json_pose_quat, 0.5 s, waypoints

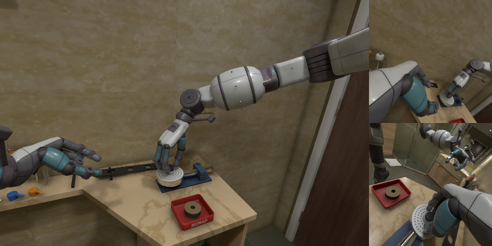R 622 -176 87, 1 0 -100, -17 99 0, 32, tips 22 32 153, 33 84 155, 9 84 154. L 577 91 194, -13 -86 -50, -98 18 -4, 29, tips 22 -24 153, 22 -92 155, 8 -54 93. Base. Camera 98 157 476, 76 -56 -33, -57 -82 6
{"right": {"position": [0.622, -0.176, 0.087], "rotation": [0.004, -0.084, 0.996, 0.000], "gripper": 0.032, "thumb": [0.022, 0.032, 0.153], "index": [0.033, 0.084, 0.155], "middle": [0.009, 0.084, 0.154]}, "left": {"position": [0.577, 0.091, 0.194], "rotation": [0.372, 0.547, -0.671, 0.335], "gripper": 0.029, "thumb": [0.022, -0.024, 0.153], "index": [0.022, -0.092, 0.155], "middle": [0.008, -0.054, 0.093]}, "base": [0.000, 0.000, 0.000]}

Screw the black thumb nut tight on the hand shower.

{"right": {"position": [0.624, -0.173, 0.086], "rotation": [0.000, -0.592, 0.806, -0.002], "gripper": 0.033, "thumb": [0.022, 0.031, 0.153], "middle": [0.009, 0.085, 0.154]}, "left": {"thumb": [0.023, -0.023, 0.153], "middle": [0.009, -0.054, 0.093]}}
